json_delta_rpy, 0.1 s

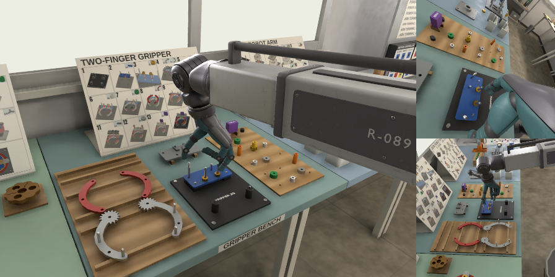R 658 63 86, 11 32 -94, -34 -87 -34, 86, tips 15 -3 122, 24 99 120, 6 97 123, -8 31 78, -18 32 70. Base. Camera 83 401 510, 75 -45 -48, -49 -87 5

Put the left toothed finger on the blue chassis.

{"arm": {"position": {"x": -1.3, "y": 6.0, "z": 4.1}, "rotation": {"roll": -0.9, "pitch": 0.0, "yaw": 5.2}, "grip": 0.72, "thumb": {"thumb_x": 0.1, "thumb_y": 3.3, "thumb_z": 0.0}, "index": {"index_x": -0.2, "index_y": -2.5, "index_z": -0.2}, "middle": {"middle_x": 0.4, "middle_y": -3.6, "middle_z": 0.0}}}
